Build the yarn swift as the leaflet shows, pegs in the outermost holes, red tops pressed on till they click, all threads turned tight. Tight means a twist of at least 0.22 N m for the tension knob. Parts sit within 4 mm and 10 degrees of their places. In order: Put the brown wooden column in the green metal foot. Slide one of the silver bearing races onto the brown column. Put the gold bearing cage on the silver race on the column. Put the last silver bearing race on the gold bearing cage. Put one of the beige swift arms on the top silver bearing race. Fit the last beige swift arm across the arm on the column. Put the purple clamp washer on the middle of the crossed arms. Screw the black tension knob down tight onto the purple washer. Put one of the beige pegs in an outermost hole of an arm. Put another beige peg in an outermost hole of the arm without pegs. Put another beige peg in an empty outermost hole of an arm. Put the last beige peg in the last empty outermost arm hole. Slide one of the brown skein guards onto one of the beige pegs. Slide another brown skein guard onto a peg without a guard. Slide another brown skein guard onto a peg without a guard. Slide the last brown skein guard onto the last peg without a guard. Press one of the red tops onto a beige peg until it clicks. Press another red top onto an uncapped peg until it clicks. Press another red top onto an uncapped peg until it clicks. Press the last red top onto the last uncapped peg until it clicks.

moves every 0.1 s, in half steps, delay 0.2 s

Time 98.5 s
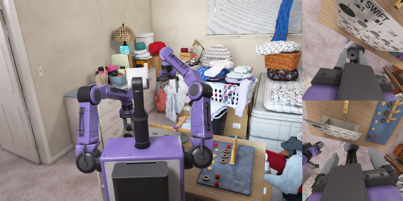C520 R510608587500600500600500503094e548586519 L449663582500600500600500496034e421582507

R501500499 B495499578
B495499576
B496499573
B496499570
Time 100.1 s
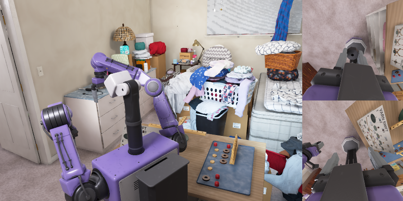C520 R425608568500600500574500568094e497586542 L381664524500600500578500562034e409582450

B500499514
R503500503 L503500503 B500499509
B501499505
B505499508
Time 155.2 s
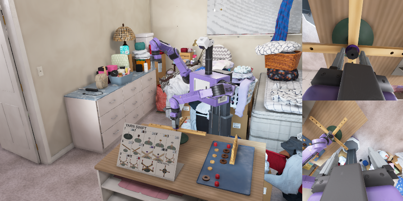C520 R505608729500600500448500586094e546586795 L537713680500600500459500409047e607628645

L500498500500382500500e492470517
L500498500500382500500
L500500500500382500500
L500500500500384500500
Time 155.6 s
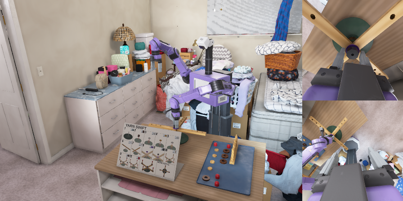C520 R505608729500600500448500586094e546586795 L537713680500600500533500406047e606622648

L500500500500384500500e490464529
L500500500500384500500
L500500500500382500500
L501500501500382500500
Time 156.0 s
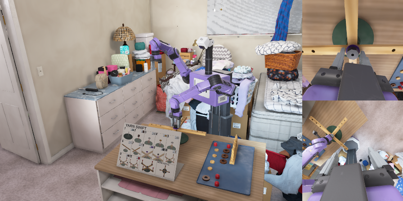C520 R505608729500600500449500586094e546586795 L537713680500600500589500455047e604614654

L501498501500382500500e489466539
L500498500500384500500
L500500500500384500500
L500500500500384500500
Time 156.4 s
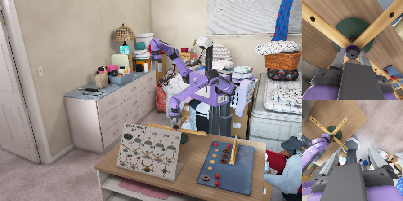C520 R505608729500600500449500586094e546586795 L537713680500600500596500530047e602607661

L500500500501384499500
L500498500501382499500
L500498500500382500500
L500500500500384500500e487480550
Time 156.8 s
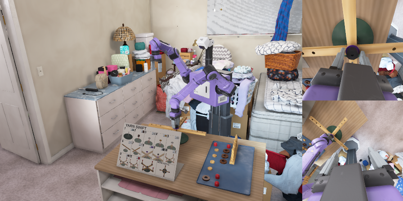C520 R505608729500600500449500586094e546586795 L537713680500600500548500587047e599602671

L500500500500384500500
L500500500500384500500
L501500499500384500500
L500500500500388500500
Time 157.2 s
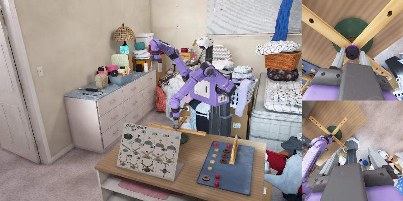C520 R505608729500600500448500586094e546586795 L537713680500600500465500594047e596598682

L500500500500412500500
L500500500500442500500
L500500500500472500500
hold
